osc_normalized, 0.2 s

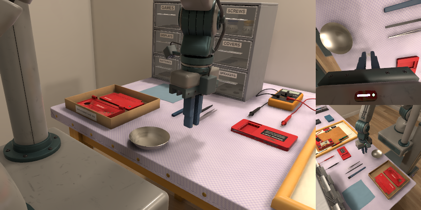R 54 452 793, 0 0 -100, 13 99 0, 12. Camera 327 -10 1046, -58 72 -38, 77 64 3

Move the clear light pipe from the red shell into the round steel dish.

[-0.105, -0.153, 0.011, 0.000, 0.000, 0.000, 0.79]
